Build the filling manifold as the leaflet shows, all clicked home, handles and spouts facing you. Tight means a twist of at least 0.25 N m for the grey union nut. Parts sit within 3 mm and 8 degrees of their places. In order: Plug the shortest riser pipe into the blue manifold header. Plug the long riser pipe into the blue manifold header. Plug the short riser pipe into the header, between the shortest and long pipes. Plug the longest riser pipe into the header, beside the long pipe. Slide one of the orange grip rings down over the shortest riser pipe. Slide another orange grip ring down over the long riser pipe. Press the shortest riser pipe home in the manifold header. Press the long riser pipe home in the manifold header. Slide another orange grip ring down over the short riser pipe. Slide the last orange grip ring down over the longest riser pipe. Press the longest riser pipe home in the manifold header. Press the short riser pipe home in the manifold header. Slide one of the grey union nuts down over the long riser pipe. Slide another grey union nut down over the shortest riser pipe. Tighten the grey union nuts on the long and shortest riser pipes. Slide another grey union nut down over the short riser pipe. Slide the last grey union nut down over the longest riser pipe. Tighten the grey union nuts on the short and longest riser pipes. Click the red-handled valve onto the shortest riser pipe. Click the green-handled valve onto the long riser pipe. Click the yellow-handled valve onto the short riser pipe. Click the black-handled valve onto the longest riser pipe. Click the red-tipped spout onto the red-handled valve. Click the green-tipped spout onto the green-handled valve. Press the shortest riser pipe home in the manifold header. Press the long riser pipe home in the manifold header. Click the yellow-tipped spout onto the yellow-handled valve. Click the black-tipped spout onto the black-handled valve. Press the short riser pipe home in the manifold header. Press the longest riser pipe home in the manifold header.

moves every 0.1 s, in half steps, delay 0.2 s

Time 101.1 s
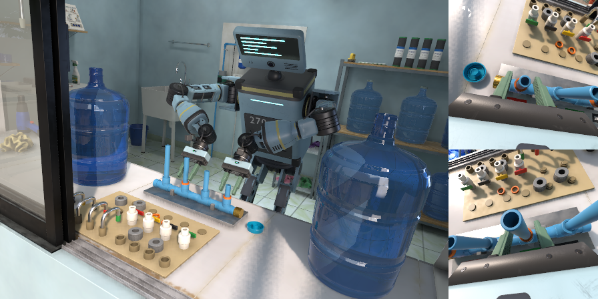C516 R470621551466574441413500550044e445548639 L512620527467574441412500548044e600547547

R524480544e489482514 L519484533
R524464551 L523478536
R520446553 L523474528e514478497
R510426546 L520470499e519474497
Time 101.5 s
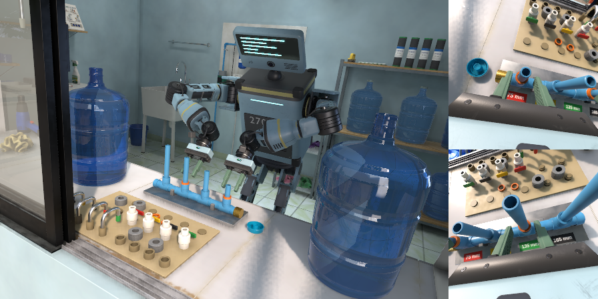C516 R473618558466574441413500550044e443546642 L515618532467574441412500548044e602545546

R500410540 L513464469e523474497
R495404534 L506462441e528474497
R491398531 L500460421e521480498
R491398531502498499500 L500462420e520482499
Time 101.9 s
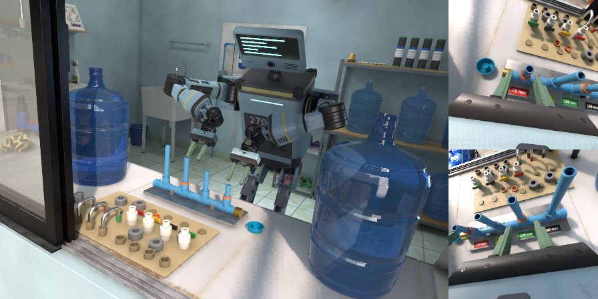C516 R476602568466574441413500550044e439537649 L519611532468574441412500548044e607540546

R489400532 L500468428e513486500
R489400532 L500476446e509492500
R490410530 L500486469e504496500
R493432522 L499492485e500498500
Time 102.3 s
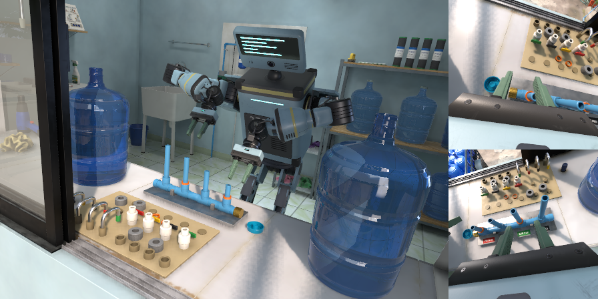C516 R474579575467574441413500549044e437525660 L519602515468574441412500548044e611536545

R497458513 Le500498500
R497480504 L500502500
hold
R500500500
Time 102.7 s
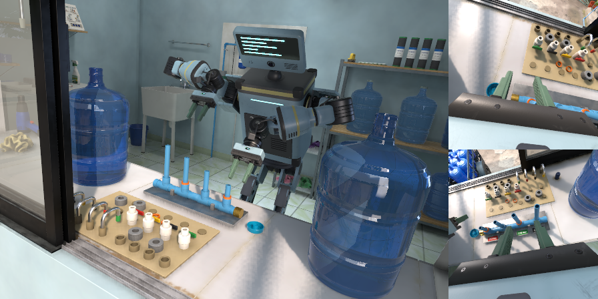C516 R472564580467574442413500549044e436518668 L519600511468574441412500548044e611535545

hold
R500502500
hold
R499502498
R499502498
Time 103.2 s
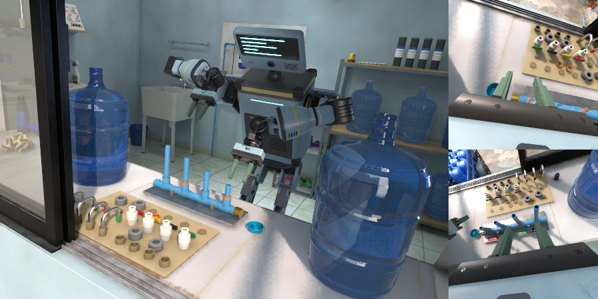C516 R472563580467574442413500549044e436518668 L519600511468574441412500548044e611535545

hold
hold
B501500500
B507498500
B518495500
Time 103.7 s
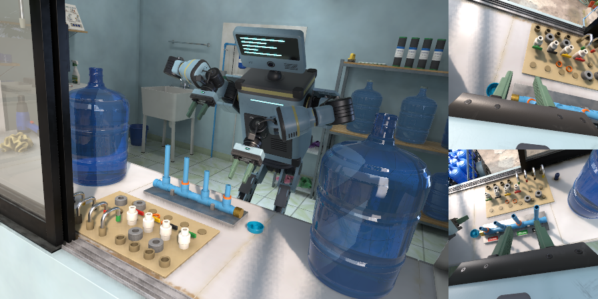C516 R472563580467574442413500549044e436518668 L519600511468574441412500548044e611535545

B531492500
B542489500
B551487500
B556485500
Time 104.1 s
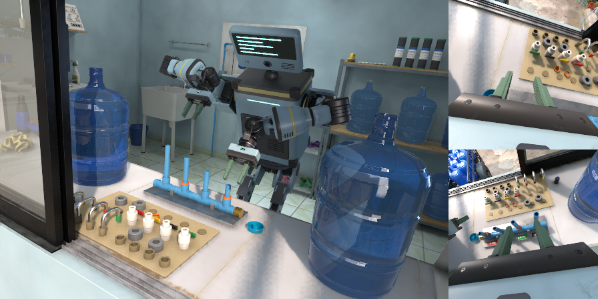C516 R465563573467574441413500549044e431518662 L513600504468574441412500548044e606535540

B559484500
B559484501
B556485501
B549487500
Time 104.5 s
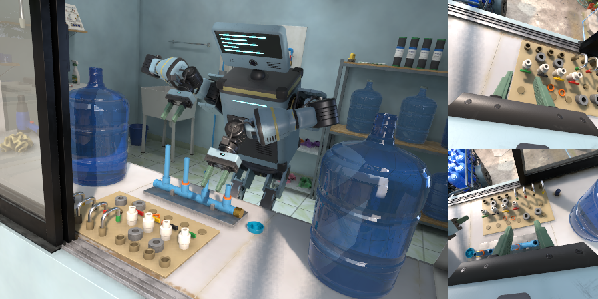C516 R447563554467574442413500549044e413518644 L494600485468574441412500548044e588535522

B540490500
B529492500
B517495500
hold
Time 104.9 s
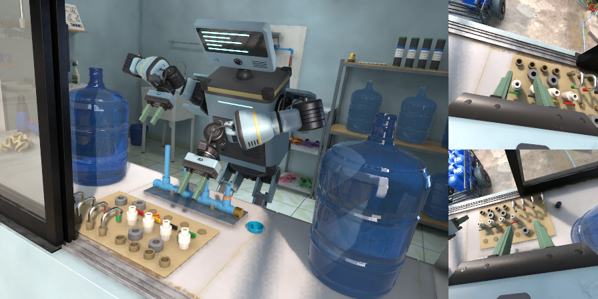C516 R431564538467574442413500549044e397518627 L479601469468575442412500548044e572535505

hold
hold
hold
hold
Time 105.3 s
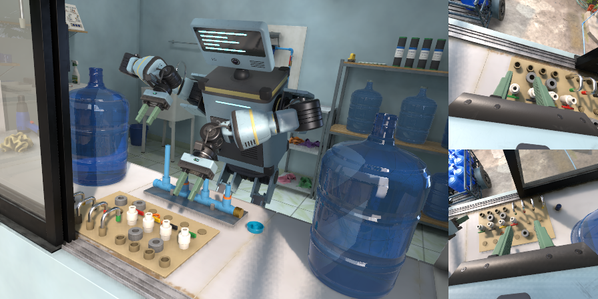C516 R430563537467574441413500549044e394518624 L477600468468574441412500548044e569535502

hold
hold
hold
hold
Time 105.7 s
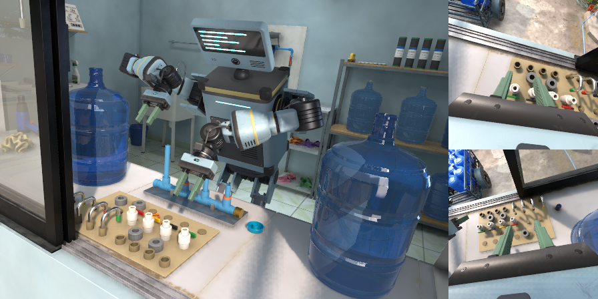C516 R430563537467574442413500549044e394518624 L477601468468574441412500548044e569535502

hold
L493510513502500499497
L484522526504500498500
L473538545507500496500
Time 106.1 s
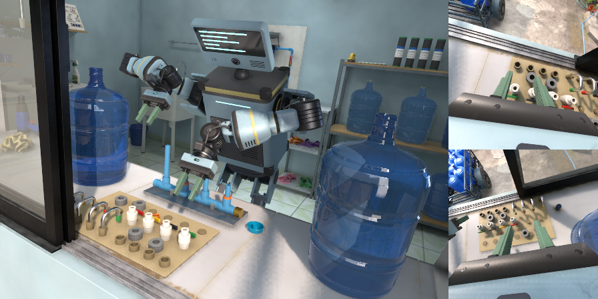C516 R430563537467574442413500549044e394518624 L477601468468574441412500548044e569535502

L463552564511500495500
L456560574512500492500e441526512
L454564577513502491500e437526516
L456564576512502494500e436532519
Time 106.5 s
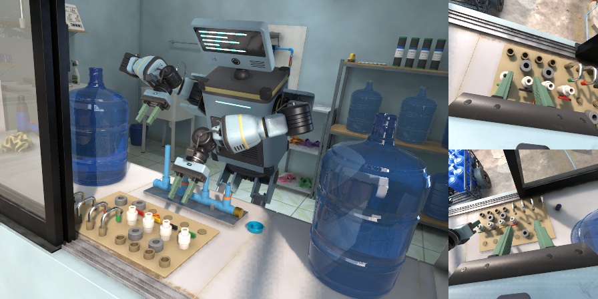C516 R430563537467574442413500549044e394518624 L470610479470579446412500548041e562539503

L458564573512500494500e439538522
L466560557511500495500e450538521
L476552541507500496500
L488538522
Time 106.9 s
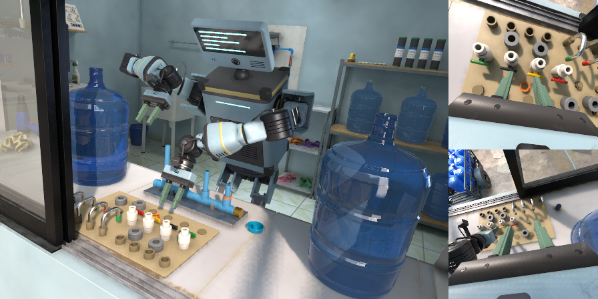C516 R430563537467574442413500549044e394518624 L461624496475585455413500549041e547547507

L496524506
L500510500
hold
hold
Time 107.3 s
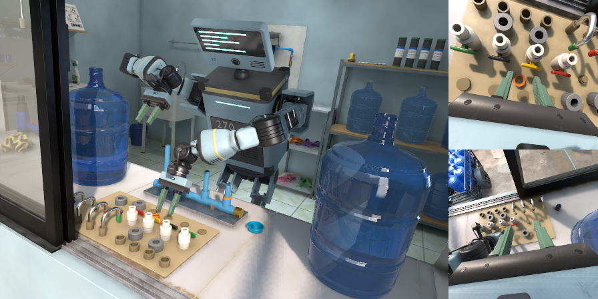C516 R430563537467574442413500549044e394518624 L459632500476587456413500549041e542553510

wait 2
L502514499
L503528496
L503540496
L503544496e495522507
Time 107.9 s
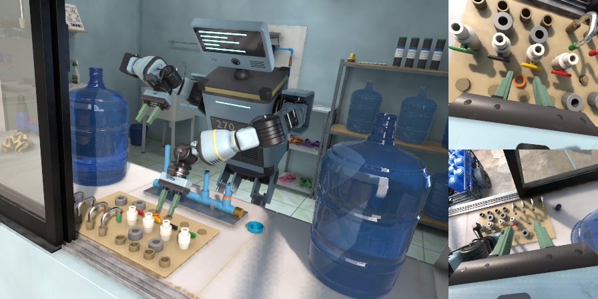C516 R430563537467574442413500549044e394518624 L459633500476586456413500549041e542554510

L503538496
L501522497
L500512500
L500502500
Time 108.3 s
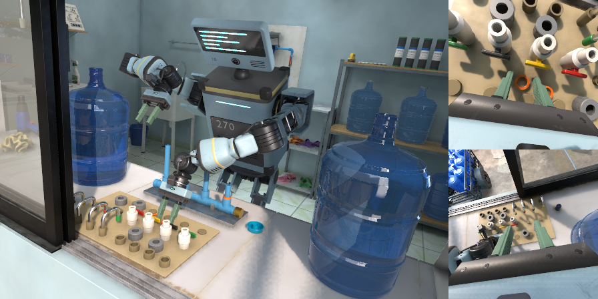C516 R430563537467574442413500549044e394518624 L459642499475586456413500549041e541558511

L500502500500502500460
hold
hold
hold
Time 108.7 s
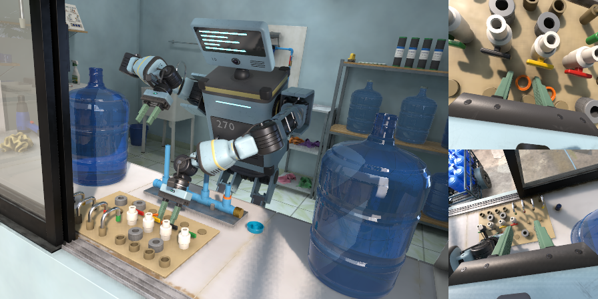C516 R430563537467574442413500549044e394518624 L459643499476586456413500549037e541559511

hold
hold
R489490505 L498492501
R474480511 L500480500
R456466520 L510458497
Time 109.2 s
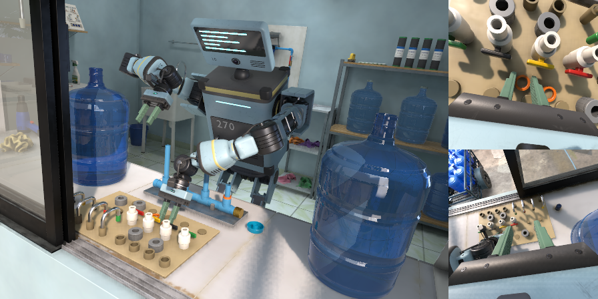C516 R430563537467574442413500549044e394518624 L460643499476586456413500549029e541559511

R446458527500498500500 L524442495
R455464523 L545434491e547448474
R470476515 L565436487502498499500e566444471
R485488505 L581442484e582450472
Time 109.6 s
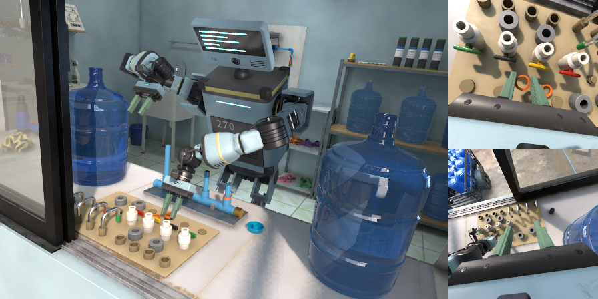C516 R420555541468574441412500548044e392519634 L463633498475586456413500549029e545554509

L588446483e591454476
R500500500 L592446483e594456482
L592446483e597458489
L591444481e599462497
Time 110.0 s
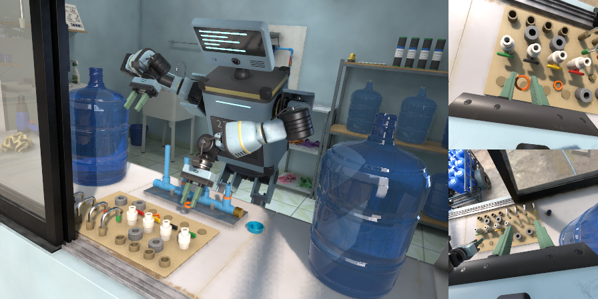C516 R417553543468574441412500548044e391519638 L481620494475587457413500549029e562543503

L589444482500500500500e601462505
L589448482
L589448482
L586448484
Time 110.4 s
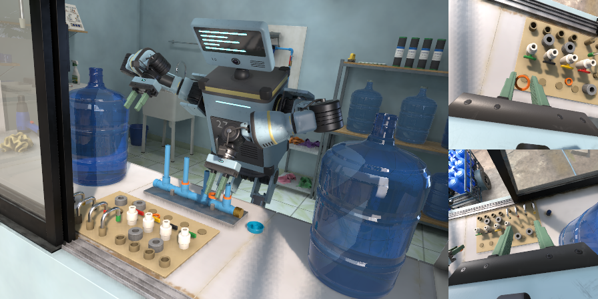C516 R417553543468574441412500548044e391519638 L501607490475586456413500549029e585534502

L580450484
L558464486e569488526
L536478491
L518490495
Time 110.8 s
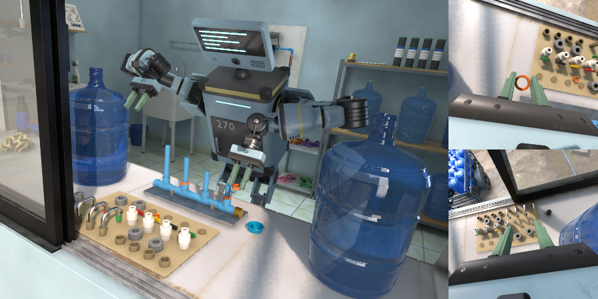C516 R417553543468574441412500548044e391519638 L520596487475587456413500549029e607531507

hold
hold
hold
hold
hold
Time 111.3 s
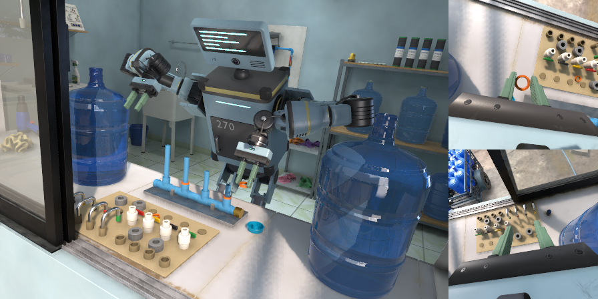C516 R417553543468574441412500548044e391520638 L523594486476587457413500549029e612530509

hold
R501500502
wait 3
B498501504
B491503516
B482507533
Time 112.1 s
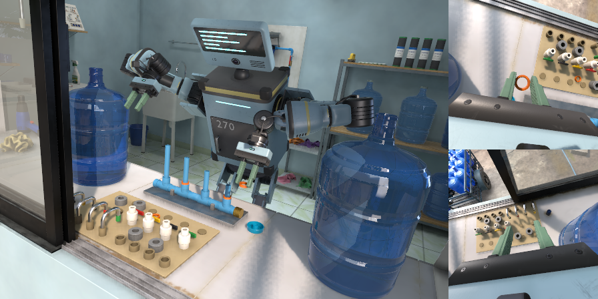C516 R417553543468574441412500548044e391520638 L523594486476587457413500549029e612530509

R506496504 B474510549
B469511560
B466512564
B466512563
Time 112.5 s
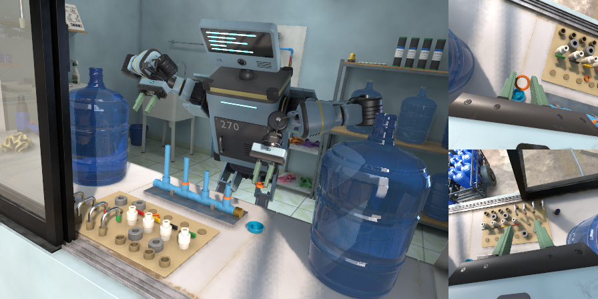C516 R431553537473574438408500540044e396520630 L542594490480587455408500540029e629530522

B469511558
B476508547
B483506533
B492503516
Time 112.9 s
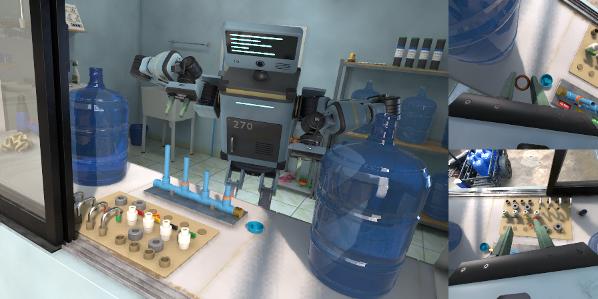C516 R462553531485574434402500522044e410519615 L580594506489587451402500522029e659530554

B502502511
B512506521
B520511539
B525515552
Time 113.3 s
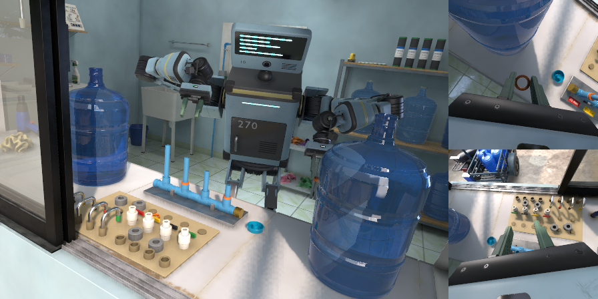C516 R473552529490574433401500515044e415519609 L592594513493587451401500515029e668530566

B527517558
B525515553
B519511541
B510506523
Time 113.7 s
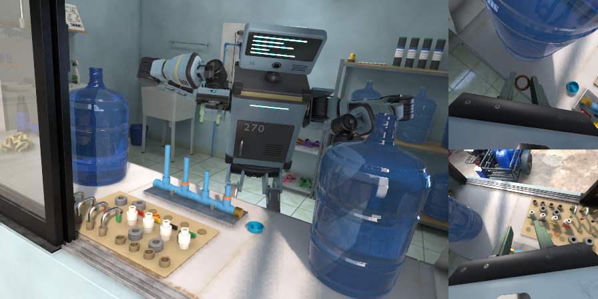C516 R496553507500574433400500500044e427519579 L616594508500587450400500500029e683530573

hold
hold
hold
hold
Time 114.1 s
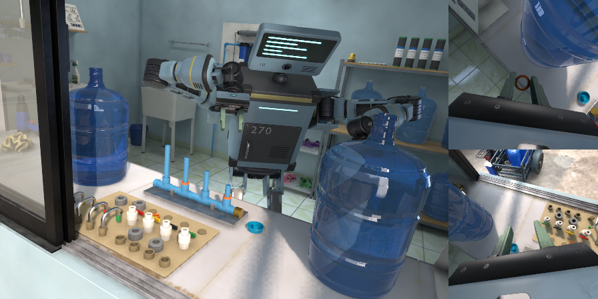C516 R510553497505574433400500492044e435519562 L630594508504587451400500492029e691530578

hold
hold
hold
hold
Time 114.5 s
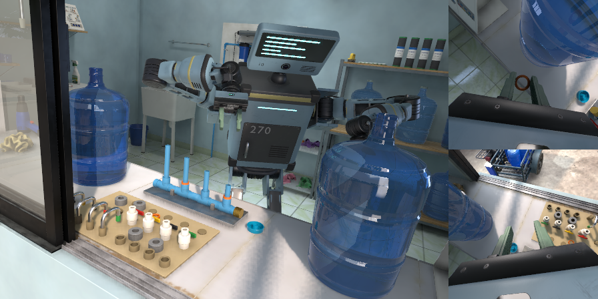C516 R510553498505574433400500492044e435519563 L629594509504587450400500492029e691530578

hold
hold
R492508501500506500497
R484518502500512500500
R471534503500520500500
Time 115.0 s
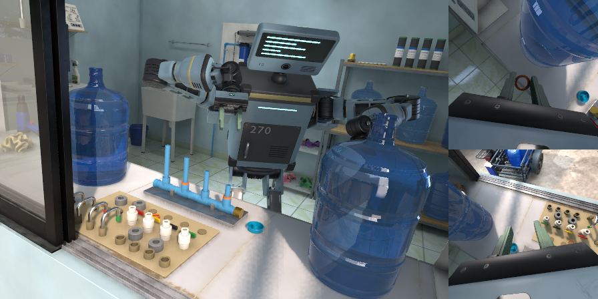C516 R510553498505574433400500492044e435519563 L629594509504587450400500492029e691530578

R459546503500530500500
R453554505500534500500
R451556506500536500500
R451556506500536500500e498516496
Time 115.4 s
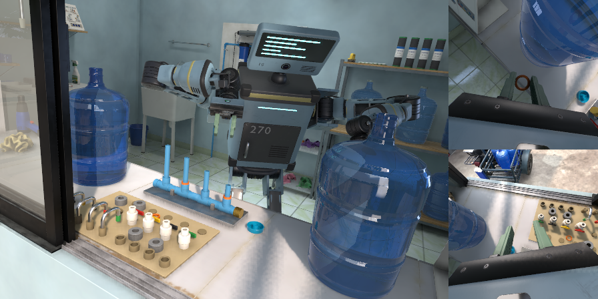C516 R503560499495574433400500508041e434522563 L629594509504587450400500492029e691530578

R451556506500536500500e498516496
R453556509500536500500e496518496
R451558508500538500500e503522490
R453556509500536500500e501522492
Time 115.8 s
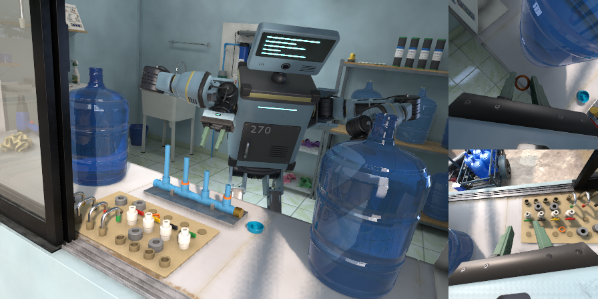C516 R493572500477574437406500534041e433526562 L629594509504587450400500492029e691529578

R453556509500536500500e501522492
R451556508500536500500
R453556509500536500500
R452558511500536500500
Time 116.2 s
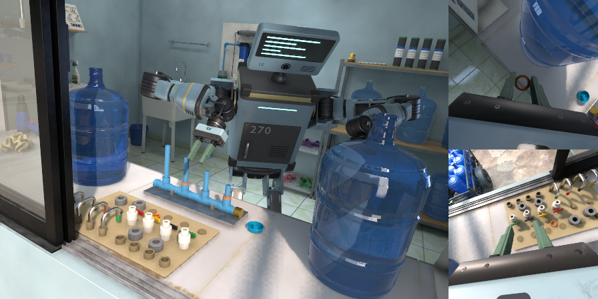C516 R482585502460574446420500560041e433531561 L629594509504587450400500492029e691530578

R454556511500536500500
R454556511500536500500e505520493
R454556511500534500500
R454556511500536500500
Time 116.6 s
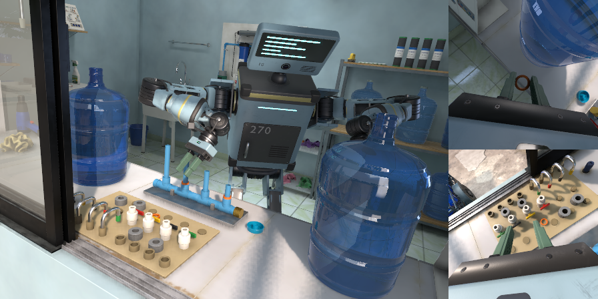C516 R471598504447574459439500580041e433538559 L629594509504587450400500492029e691530578

R454558511502536500500
R457556509500536500500
R456556511500536500500
R458556511500534500500e505522495
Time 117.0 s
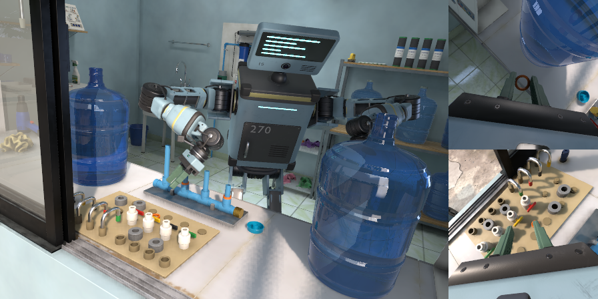C516 R461611507438574476463500593041e433543558 L629594509504587450400500492029e691529578

R460556511500532500500e505522495
R469552508500526500500e505520495
R479548506500518498500e509520491
R490536503500510500500
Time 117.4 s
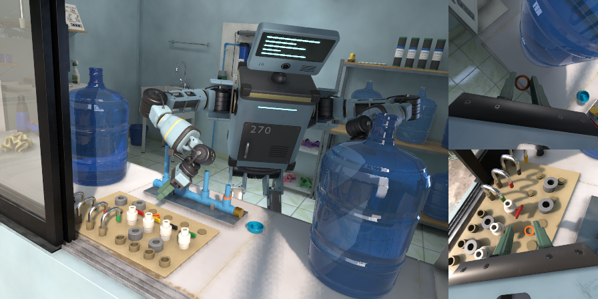C516 R451623509433574493490500599041e434549557 L629594509504587450400500492029e691530578

R498524502
R500510500
hold
hold
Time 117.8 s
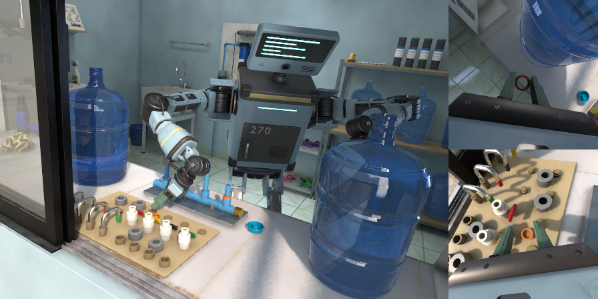C516 R448632510433574499499500600041e436552556 L629594509504587450400500492029e691530578

hold
hold
R500512500
R500526502500500498500
R500540504
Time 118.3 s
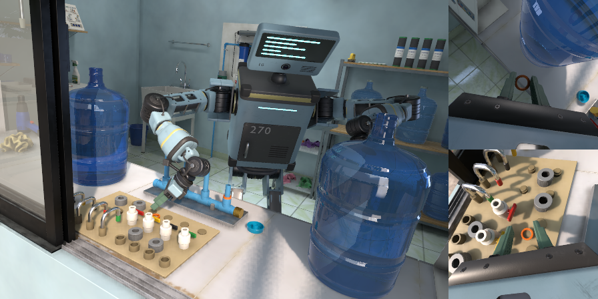C516 R448632510433574499499500600041e436552556 L629594509504587450400500492029e691530578

R500546502
R500538502
R500524500
R500510500
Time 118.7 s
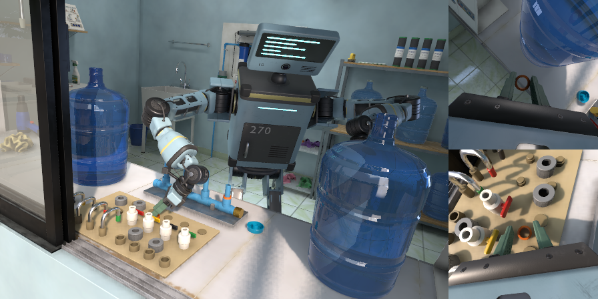C516 R448641511433575500499500600041e437556555 L629594509504587450400500492029e691530578

hold
hold
R500500500498500500460
hold
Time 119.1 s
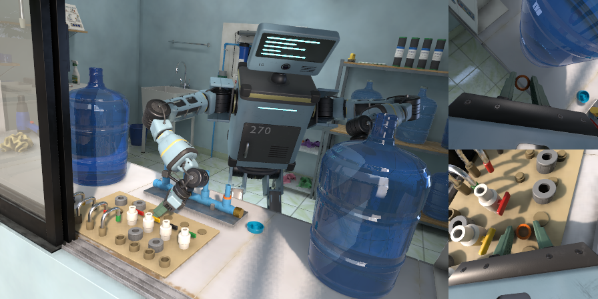C516 R448643511433575499499500600041e438558554 L629594509504587450400500492029e691530578

hold
hold
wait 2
R500492500
R500480500
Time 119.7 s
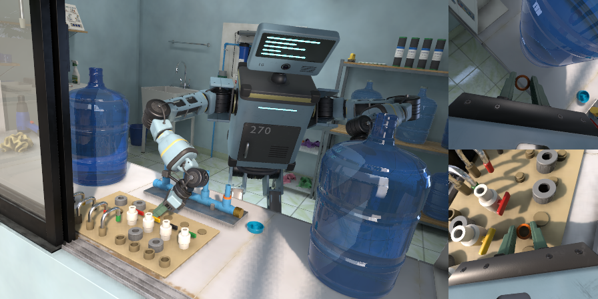C516 R448643511433575499499501600029e438558554 L629594509504587450400500492029e691530578

R504462496500496500500e494476503
R511448493502492500500e494466501
R526442487502484500500
R538446482500476500500
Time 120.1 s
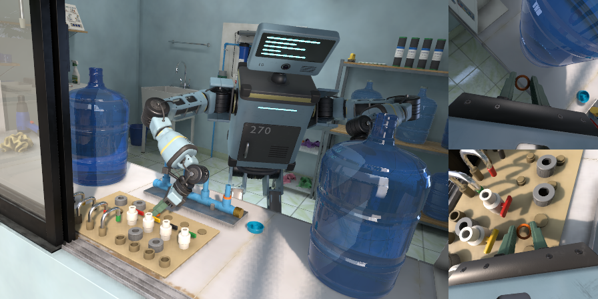C516 R448639510434575498497501600029e437555555 L629594509504587450400500492029e691530578

R545450477500470500500
R549454474500468500500
R554456472500466500500
R553456474500466500500
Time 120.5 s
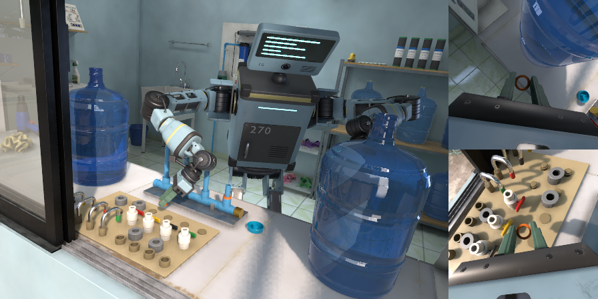C516 R456626507435575487480500598029e437549555 L629594509504587450400500492029e691530578

R553456474500466502500e514474487
R553458474500466500500e511472489
R556456472500466500500e516474488
R555458474500466500500
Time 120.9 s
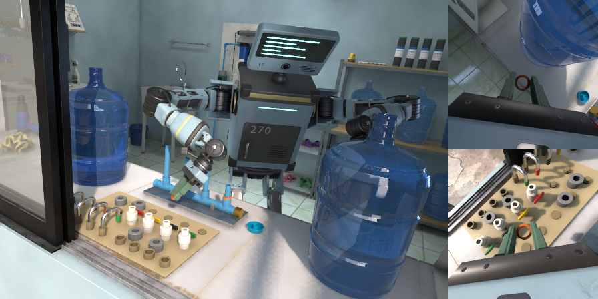C516 R468616501440575470455500589029e439545552 L629594509504587450400500492029e691530578

R556454472500466500500
R555458474500466500500
R555456474500466500500
R555456476500466500500e513474493
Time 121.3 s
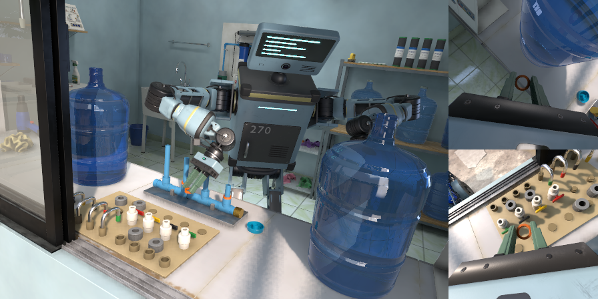C516 R480607495450575456433500575029e442539550 L629594509504587450400500492029e691530578

R557456476500466500500e513474493
R557456476500466500500e511478495
R555456476500466498500e510476497
R555456476500466498500
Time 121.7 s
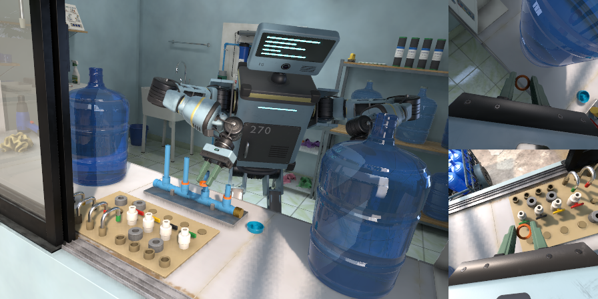C516 R493597489464575444416500554029e445534549 L629594509504587450400500492029e691530578

R557456476500466500500
R557456476498466500500
R559456477498464500500
R557458478500466500500e515480496
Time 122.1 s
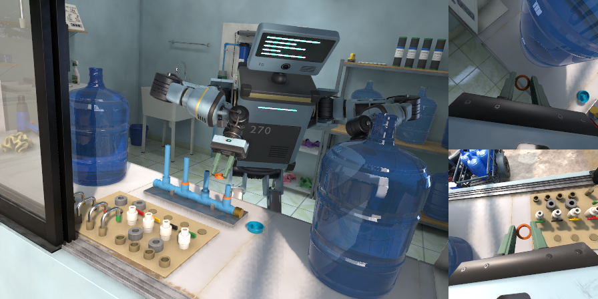C516 R506587484479575437405500531029e447529548 L629594509504587450400500492029e691530578

R555458480500468500500e512476497
R550462482500470500500
R538470486500478500500
R521484492500486498500
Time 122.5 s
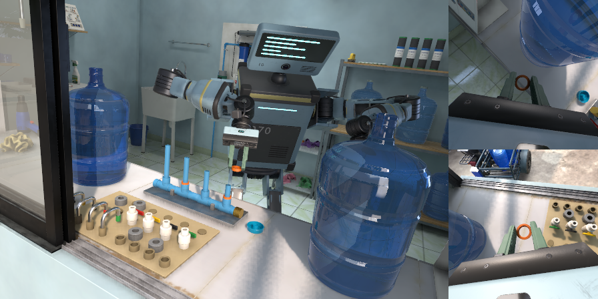C516 R518578479497574433400500505029e450525547 L629594509504587450400500492029e691530578

R511490495
R502498498500498500500
hold
hold
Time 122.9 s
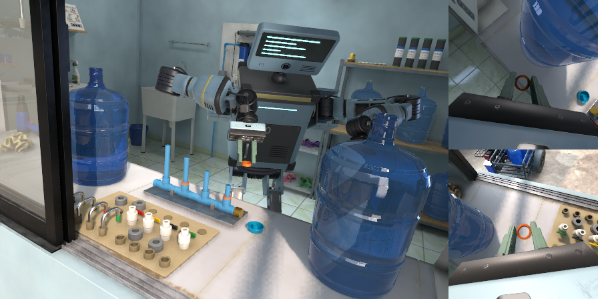C516 R524573477505574433400501493029e452524546 L629594509504587450400500492029e691530578

hold
B499500499
B495498493
B488494481
R498498504 B480490467
